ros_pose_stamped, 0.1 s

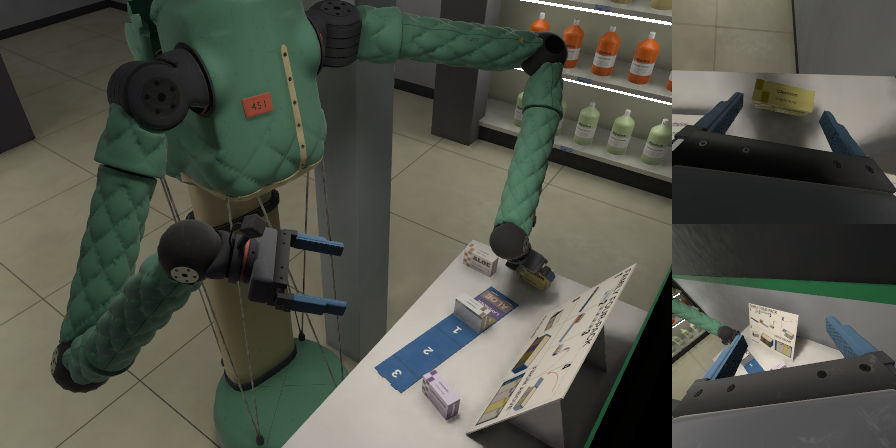R 649 -250 1380, 61 74 -29, 77 -64 -2, 110. L 599 463 922, 3 65 -76, 100 -4 0, 107. Base. Camera 1106 -621 1937, -61 50 -62, 66 75 -4
right_pose: {position: {x: 0.6491, y: -0.2500, z: 1.3804}, orientation: {x: -0.730, y: -0.334, z: -0.536, w: 0.261}}
right_gripper: {position: 0.1100}
left_pose: {position: {x: 0.5987, y: 0.4629, z: 0.9223}, orientation: {x: -0.678, y: -0.650, z: -0.249, w: 0.238}}
left_gripper: {position: 0.1074}
base: {forward: 0.0000, left: 0.0000, turn_left: 0.000}

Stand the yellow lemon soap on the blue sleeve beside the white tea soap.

right_pose: {position: {x: 0.6491, y: -0.2499, z: 1.3804}, orientation: {x: -0.730, y: -0.334, z: -0.536, w: 0.262}}
left_pose: {position: {x: 0.5988, y: 0.4763, z: 0.8998}, orientation: {x: -0.678, y: -0.650, z: -0.249, w: 0.238}}
base: {forward: 0.0000, left: -0.0001, turn_left: 0.000}
